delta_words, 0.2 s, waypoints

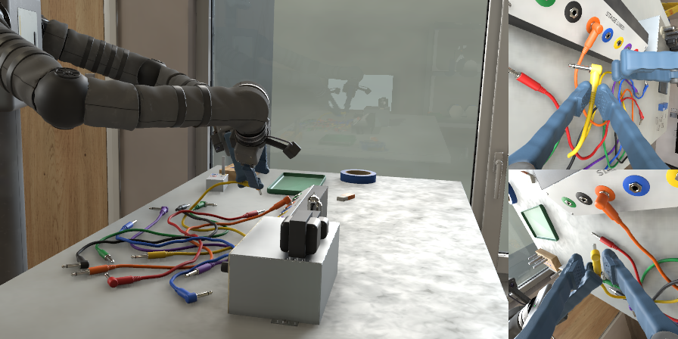R 16 268 1361, 11 68 73, -30 72 -63, 25. L -18 287 1415, 27 61 -75, -22 -72 -66, 6. Camera 388, 0 18 98, 100 -2 0

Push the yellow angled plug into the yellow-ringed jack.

R right 1 down 7 away 7 tipaway 0 L left 1 tipnear 1 close 6
